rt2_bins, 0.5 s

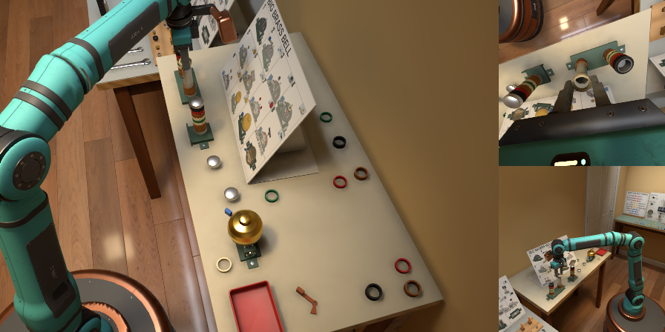R 658 340 142, 1 0 -100, 41 91 0, 34. Camera 266 -535 959, 33 48 -81, 82 -57 0

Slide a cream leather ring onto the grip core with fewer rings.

0 128 128 94 128 128 128 199
